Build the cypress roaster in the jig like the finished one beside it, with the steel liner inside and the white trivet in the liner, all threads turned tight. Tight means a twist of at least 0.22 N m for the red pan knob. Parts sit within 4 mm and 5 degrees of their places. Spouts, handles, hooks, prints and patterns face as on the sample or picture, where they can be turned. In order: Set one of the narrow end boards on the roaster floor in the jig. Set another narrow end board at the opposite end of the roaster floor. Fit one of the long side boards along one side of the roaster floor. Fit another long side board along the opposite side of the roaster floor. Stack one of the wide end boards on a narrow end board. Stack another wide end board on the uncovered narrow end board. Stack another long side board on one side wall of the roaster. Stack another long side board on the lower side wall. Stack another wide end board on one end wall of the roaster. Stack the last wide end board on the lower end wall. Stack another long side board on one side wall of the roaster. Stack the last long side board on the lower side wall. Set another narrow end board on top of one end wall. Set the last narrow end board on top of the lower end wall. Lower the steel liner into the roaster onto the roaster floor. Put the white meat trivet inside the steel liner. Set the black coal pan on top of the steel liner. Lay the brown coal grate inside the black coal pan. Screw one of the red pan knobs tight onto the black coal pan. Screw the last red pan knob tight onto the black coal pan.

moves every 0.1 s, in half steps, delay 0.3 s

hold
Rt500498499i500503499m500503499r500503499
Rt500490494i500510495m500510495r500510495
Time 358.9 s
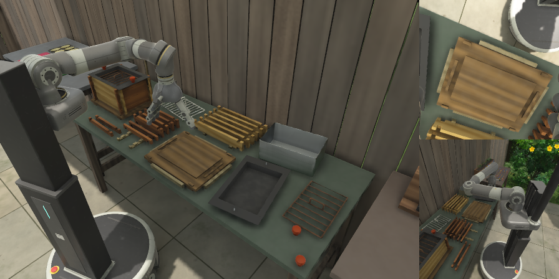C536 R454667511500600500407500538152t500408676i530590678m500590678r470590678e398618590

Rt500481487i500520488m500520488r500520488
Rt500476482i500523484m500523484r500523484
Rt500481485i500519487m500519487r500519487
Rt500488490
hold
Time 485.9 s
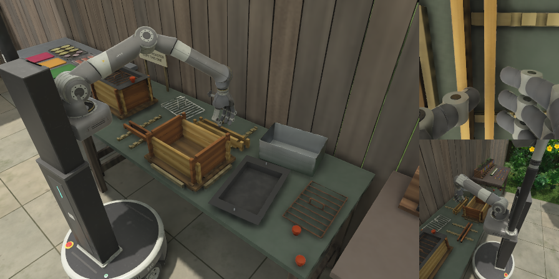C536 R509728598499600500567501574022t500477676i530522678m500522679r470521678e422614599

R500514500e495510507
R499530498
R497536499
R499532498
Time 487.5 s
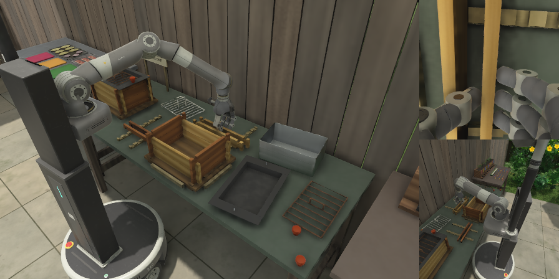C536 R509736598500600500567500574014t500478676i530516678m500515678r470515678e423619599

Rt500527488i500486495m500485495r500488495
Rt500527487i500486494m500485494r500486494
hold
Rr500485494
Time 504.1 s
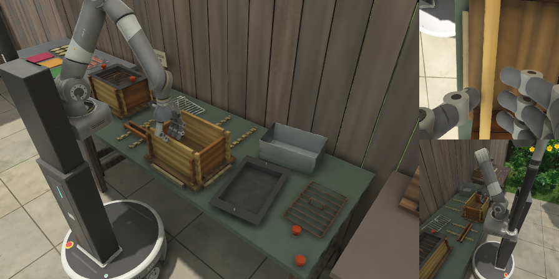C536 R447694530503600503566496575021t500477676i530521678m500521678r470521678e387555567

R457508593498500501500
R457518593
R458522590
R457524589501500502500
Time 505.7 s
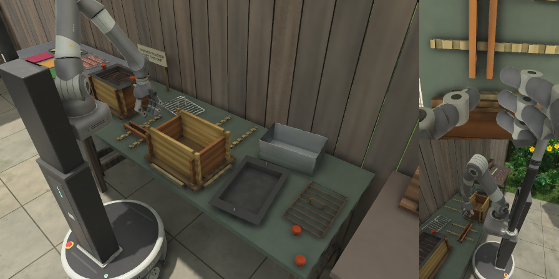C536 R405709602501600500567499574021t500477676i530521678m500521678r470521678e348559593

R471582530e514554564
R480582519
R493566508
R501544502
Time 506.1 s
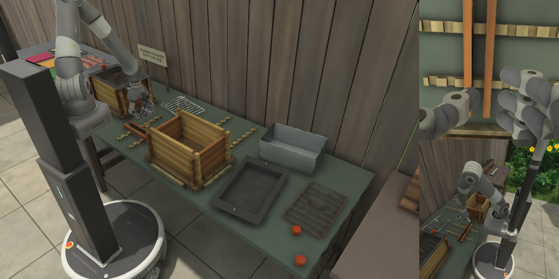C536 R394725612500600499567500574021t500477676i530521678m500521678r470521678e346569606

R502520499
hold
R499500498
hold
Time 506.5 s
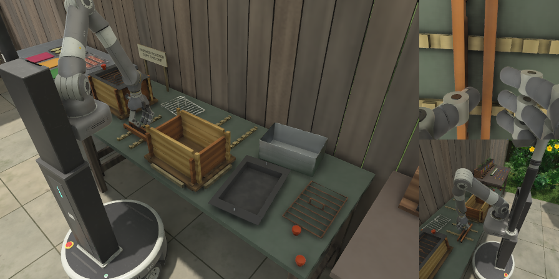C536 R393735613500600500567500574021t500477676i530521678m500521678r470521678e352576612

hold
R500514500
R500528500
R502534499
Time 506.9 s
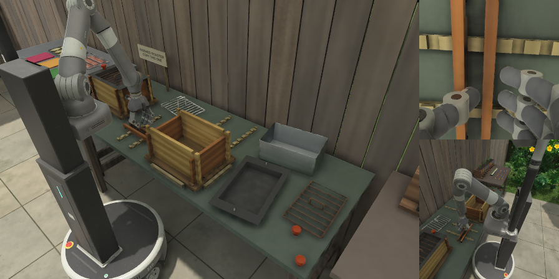C536 R393735613500600500567500574021t500477676i530521678m500521678r470521678e353576612

R500530500
R500518500
Rt500499500
R500500500
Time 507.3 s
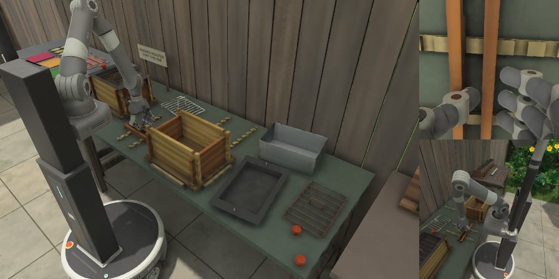C536 R393741613500600500567500574021t500477676i530521678m500521678r470521678e356581616

hold
Rt500505500i500496500m500496500r500495500
Ri500495500m500495500
Rt500506500i500495500r500495500
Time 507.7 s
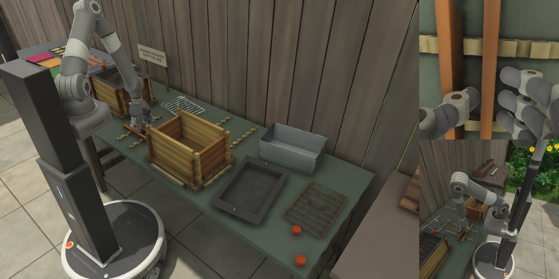C536 R393743613500600500567500574021t500477676i530521678m500521678r470521678e356582617

Rt500503500i500495500m500495500r500494500
Rt500500499i500495500m500499500r500499500
Rt500511495i500496498m500496498r500495497
Rt500522490i500491496m500491496r500490495
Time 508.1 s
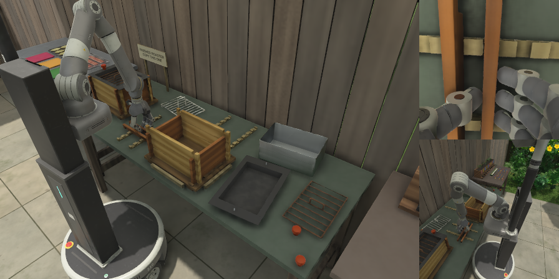C536 R393743613500600500567500574013t500481676i530517678m500517678r470517679e356582617

Rt500530485i500487494m500486494r500485494
Rt500527486
Rt500526487i500486494
Rr500485494
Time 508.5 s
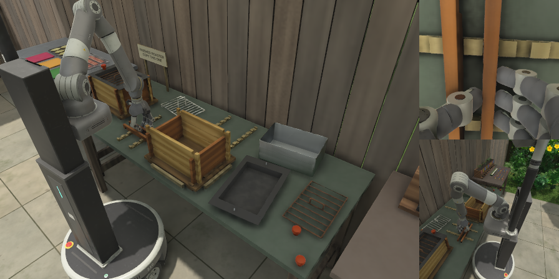C536 R393743613500600500567500574010t500483675i530516678m500516678r470516678e356582617

hold
hold
R500480500
R500458500
R500436500500506500500
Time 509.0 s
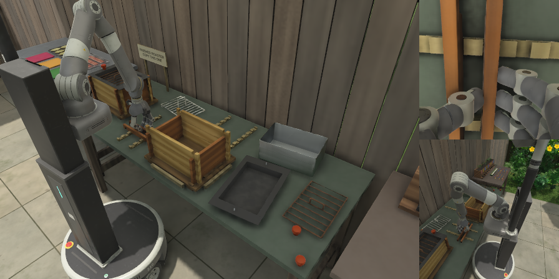C536 R393743613500600500567500574009t500483675i530516678m500516678r470516678e356582617

R500422500500512500500e450448454
R503408496500516500500e438444444
R505398493500518500500
R512396487497520499500
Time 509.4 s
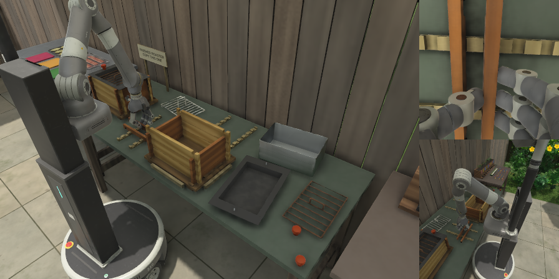C536 R393732613500600501569500572009t500483675i530516678m500516678r470516678e350572608

R517398485497524499500
R525410478500532500500e461464437
R532424470500542500500e470478454
R537444466497554499500
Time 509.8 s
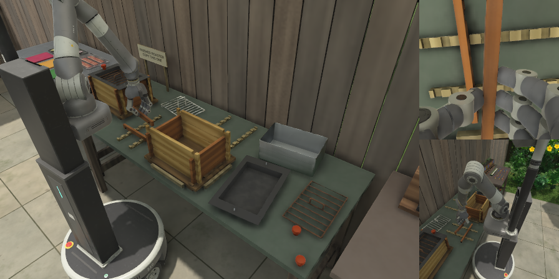C536 R395710611501600501579499562009t500483675i530516678m500516678r470516678e339559592

R540462464497564499500
R553474453499566498500
R565476443499566498500
R572474435499564498500
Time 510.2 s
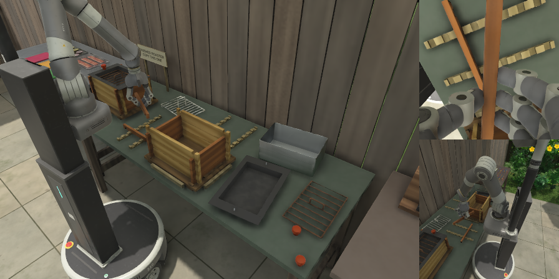C536 R402695604501600501595499530009t500483675i530516678m500516678r470516678e334556586

R574474434499558498500
R576474433499554498500e539520538
R575478431497552499500e549524540
R571494435497552499500e561526541
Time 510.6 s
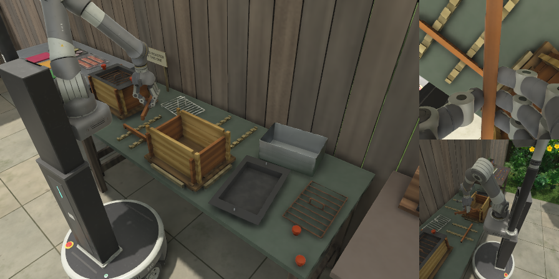C536 R418689590502600500597498476009t500483675i530516678m500516678r470516678e339558591

R562512442499550498500e566532543
R541528461499536498500e556530537
R519536484499520498500e538524526
R504524496e516514514
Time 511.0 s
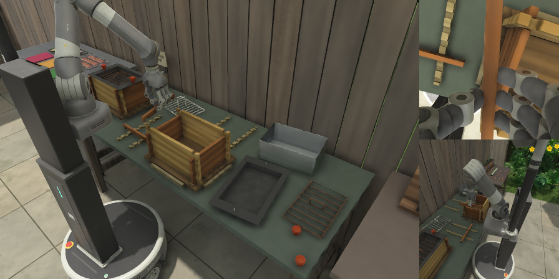C536 R432687577502600499583498444009t500483675i530516678m500516678r470516678e352564600

Re500504504
R500500500499500498500
hold
hold
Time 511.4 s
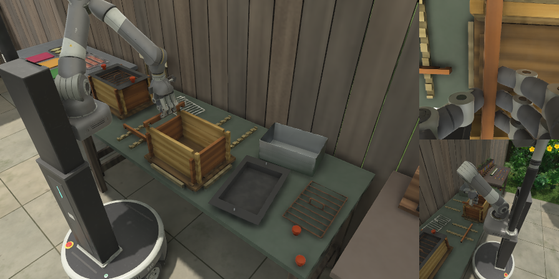C536 R436692573502600498574497433009t500483675i530516678m500516678r470516678e358568604

hold
R498504501499500498500
R499508503498500496500t500525488i500485493m500485494
R499510503498500496500
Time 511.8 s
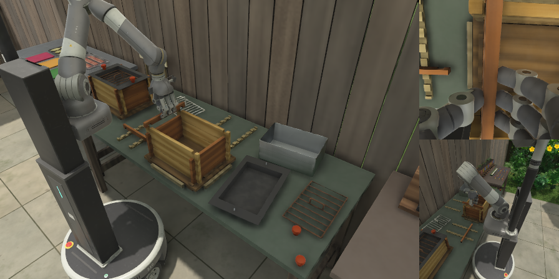C536 R436692573503600498574496433009t500483675i530516678m500516678r470516678e358568604

R500510500
R500510500
R500510500
R500510500
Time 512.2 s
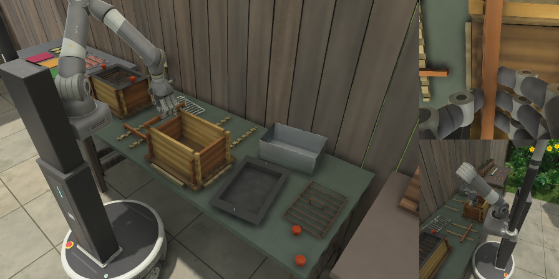C536 R436694574505600497574494433009t500483675i530515677m500516678r470516678e357569605

R500510500
R500508500
R500508500
R500510500
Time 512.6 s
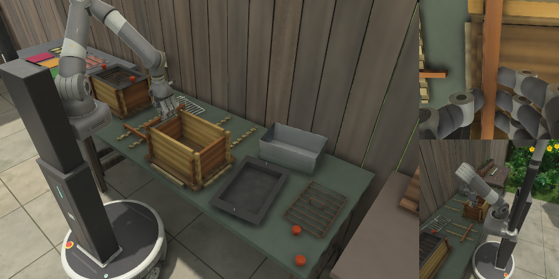C536 R436697574505600497574494433009t500483675i530515677m500516678r470516678e358570606

R500510500
R500510500
R500508500
R500508500
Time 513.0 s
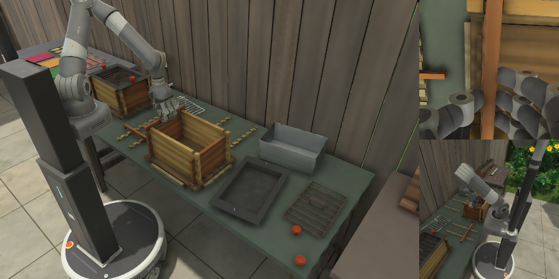C536 R436699574505600497574494433009t500483675i530515677m500516678r470516678e360571607

R500510500
R500508500
hold
hold
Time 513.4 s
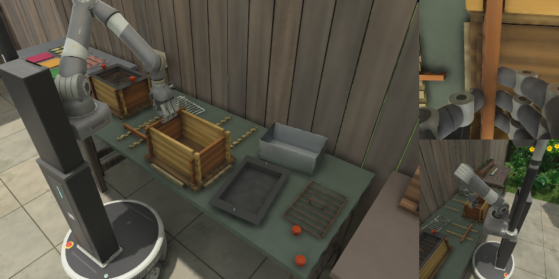C536 R436701574505600497574494433009t500483675i530515677m500516678r470516678e361572608

Rt500514495i500492497m500492497r500491497
Rt500501500i500499500m500499500r500499500
Rt500499500i500501500m500501500r500501500
R500502500t500498500i500502500m500503500r500503500
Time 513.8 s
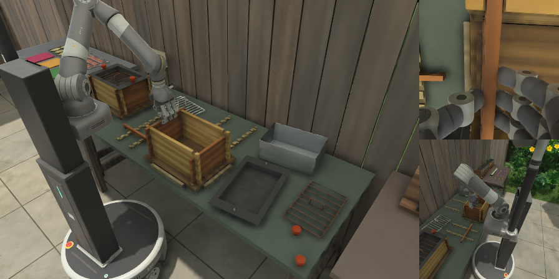C536 R436702574505600496574494433009t500483675i530515677m500516678r470516678e361572608

Rt500497500i500503500m500504500r500504500
Rm500503500
Rt500498500
Rt500498500i500502500
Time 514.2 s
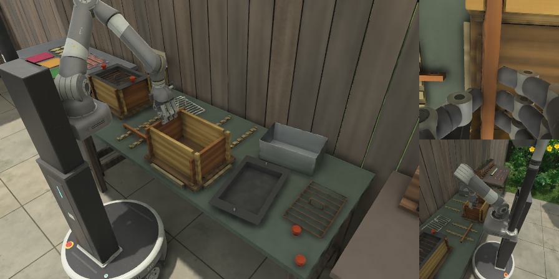C536 R436702574505600497574494433015t500480676i530518678m500519678r470519678e361572608

Rm500501500
hold
Rt500499500
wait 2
R500482500
R498462501500498500500
R494452510500492500500
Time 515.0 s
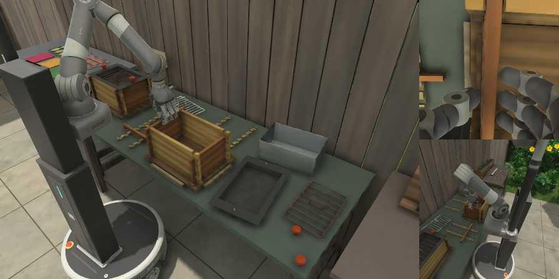C536 R436702574505600497574494433021t500477676i530521678m500521678r470521678e361572608

R487450522498488501500
R472458550498482501500
R459468574500476500500
R451478585500474500500
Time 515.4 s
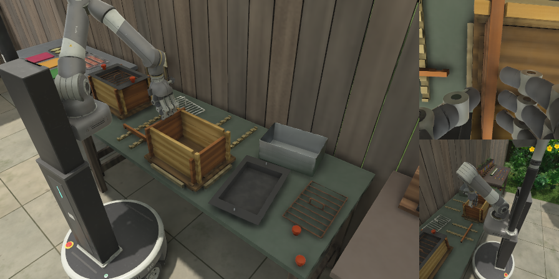C536 R434692576505600497577494437021t500477676i530521678m500521678r470521678e353567604

R450482588500472500500
R450482588500472500500e434502489
R452484587501472502500e443504489
R453490584501472502500e453504488
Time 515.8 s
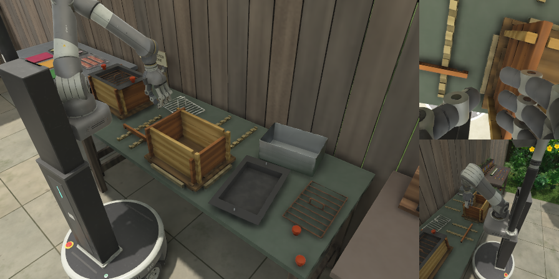C536 R425686594506600497588493453021t500477676i530521678m500521678r470521678e336565600

R456498578501476502500e466504490
R470510556500482500500
R483520529500486500500
R495516512
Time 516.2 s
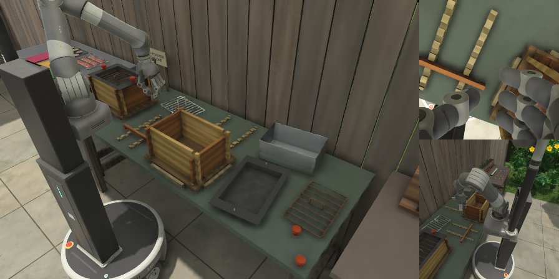C536 R414684612506600498596493472021t500477676i530521678m500521678r470521678e325566598

hold
hold
hold
B500500502
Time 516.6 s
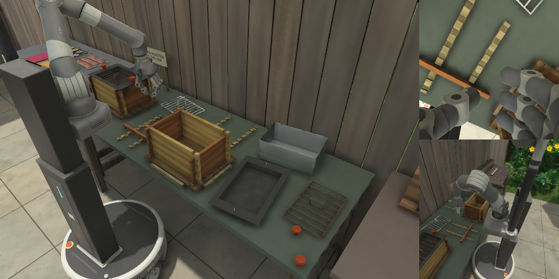C536 R412687616507600499597493478021t500477676i530521678m500521678r470521678e324567599

B500500507
B500500514
B500500522
B500500530
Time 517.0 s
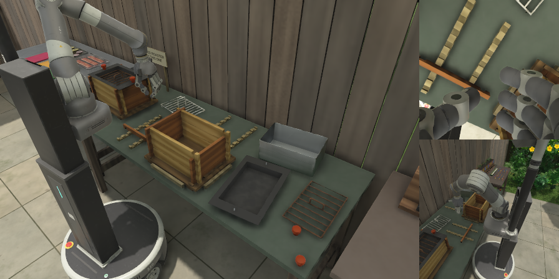C536 R411687617506600499597494478021t500477676i530521678m500521678r470521678e324567599

R498500501 B500500537
B500500543
B500500549
B500500555
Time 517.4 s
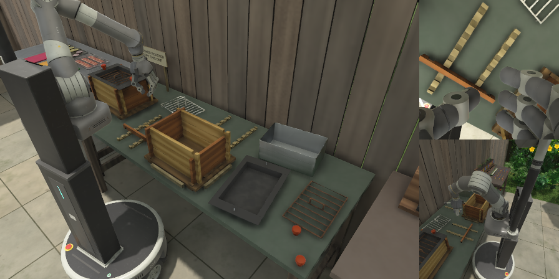C536 R403687623506600500599494487021t500477676i530521678m500521678r470521678e318567597

B500500561
B500500566
B500500570
B500500573
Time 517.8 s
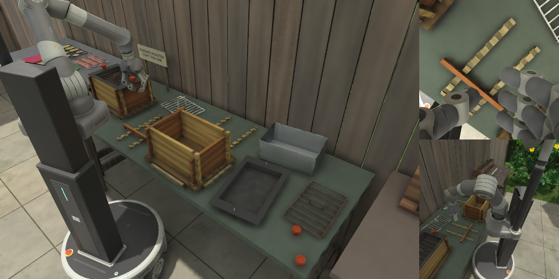C536 R386687632506600501600493503021t500477676i530521678m500521678r470521678e306567592

B500500577
R497500499 B500500579
R497500499500498500500 B500500581
B500500582
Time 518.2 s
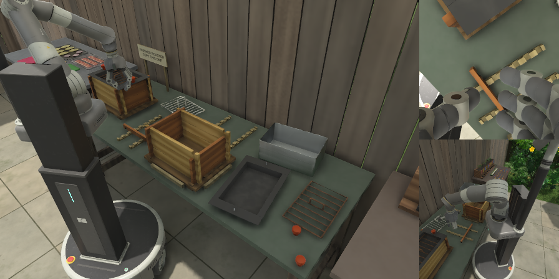C536 R362687639506600502596493525021t500477676i530521678m500521678r470521678e293567583

B500500583
B500500582
B500500582
B500500580
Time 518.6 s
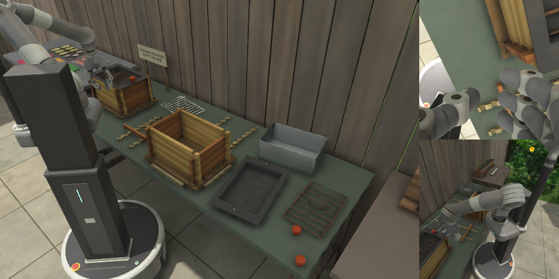C536 R329687640506600504585493552021t500477676i530521678m500521678r470521678e280567569

B500500578
B500500575
B500500571
B500500566
